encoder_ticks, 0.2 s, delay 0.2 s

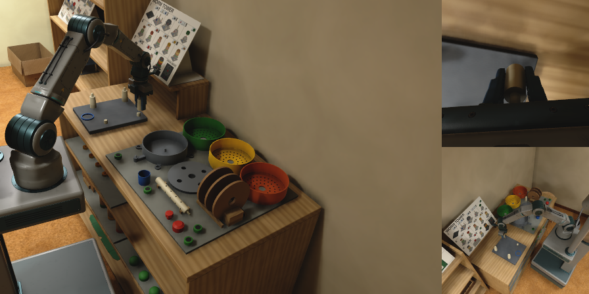R joints -41 46 -5 83 4 51 14, 528 370 68, 0 0 -100, 36 -93 0, 27. Torso joints 447. Camera 21 -1099 942, 45 69 -57, 87 -48 11
1577,2575,1994,2991,2097,2627,2211,27,447

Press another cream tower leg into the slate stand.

1579,2564,1998,3022,2102,2602,2208,15,447
